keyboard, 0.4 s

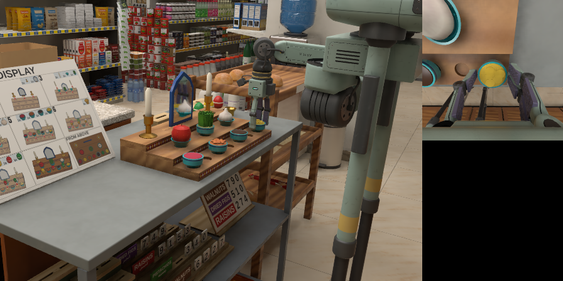R 179 421 1500, 0 100 -1, 50 1 87, 64. Base. Camera 475, 2 31 95, 100 -5 0

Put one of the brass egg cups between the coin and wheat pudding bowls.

> a4 r37 w12 e1
